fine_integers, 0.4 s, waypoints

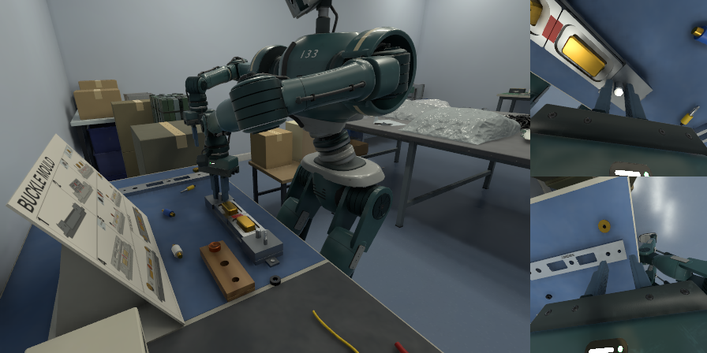R 279 -378 933, 0 0 -100, -100 1 0, 37. L 338 -62 846, 1 1 -100, 50 -87 0, 22. Base. Camera 589 646 1188, -46 -81 -36, -86 50 -3
27852,-37786,93333,22121,-22258,-22,3674,33782,-6219,84606,-30295,-8129,-167,2160,0,0,0

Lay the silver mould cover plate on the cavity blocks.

28510,-37655,93264,22887,-21473,-15,3674,33777,-6216,85759,-30310,-8137,-160,2163,-8,-11,3
